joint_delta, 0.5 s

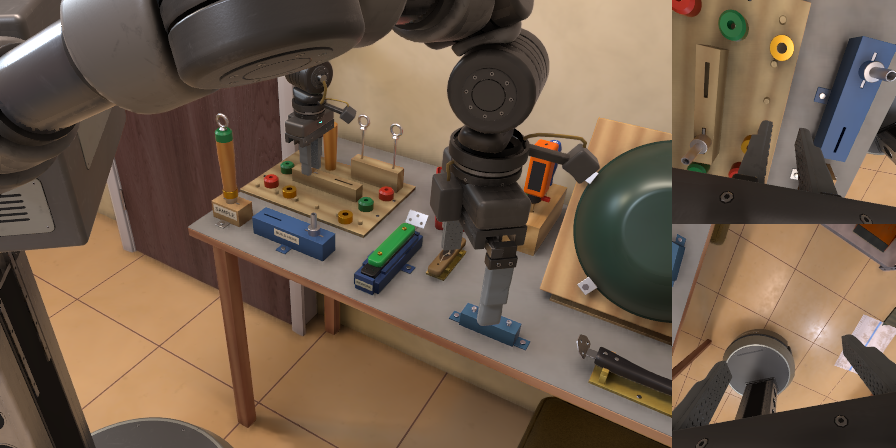R joints 126 35 -127 97 -72 27 147, 543 -325 369, 0 0 -100, 0 -100 0, 110. L joints 94 49 -122 110 -62 -7 -73, 451 359 125, 0 0 -100, -67 -74 0, 24. Torso joints 764. Base. Camera 337 -793 771, 12 81 -57, 99 -14 0

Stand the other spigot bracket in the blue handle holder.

R500500500499500500499500 L488602499377513547295500 B500500500
